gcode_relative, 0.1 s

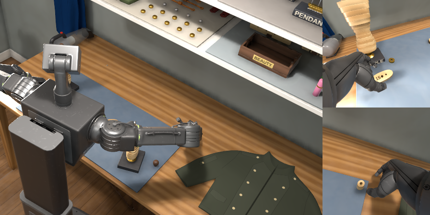R 604 -344 89, 13 35 -93, 94 -34 0, 25, tips 13 14 104, 13 65 105, 6 37 62, -9 34 56, -18 33 50. L 423 463 85, -4 -50 -86, -100 8 0, 33, tips 13 -8 105, 13 -70 106, 5 -37 62, -9 -34 55, -18 -33 50. Base. Camera -753 -722 1596, 67 27 -70, 47 -87 11

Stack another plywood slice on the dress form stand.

T2 G91 G1 X2.3 Y3.8 Z-5.5 A0.0 B0.0 C0.7 S32.8
